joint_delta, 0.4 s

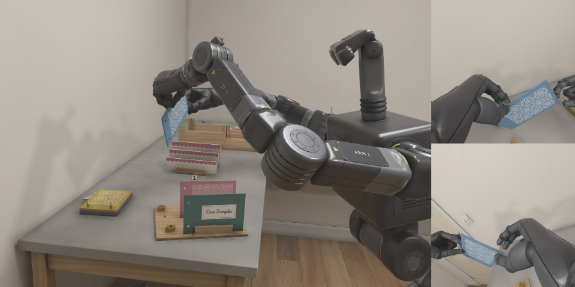R joints 125 83 -94 122 -109 29 -72, 532 -242 311, 43 86 -27, 90 -42 8, 15, tips 15 32 125, 24 62 125, 6 62 125, -10 40 66, -21 39 60. L joints 109 14 -59 76 78 -64 52, 595 -101 334, -1 -60 -80, -91 33 -24, 0, tips 15 -42 123, 23 -54 125, 7 -54 125, -10 -43 55, -22 -42 51. Torso joints 165. Base. Camera 633 942 477, -15 -96 -23, -99 15 4

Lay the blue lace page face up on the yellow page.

R481470502503425500577485t500508500i500492500m500492500l501500500 L500500500500500500501500t506461475i495522488m497522486r500500500l501501501
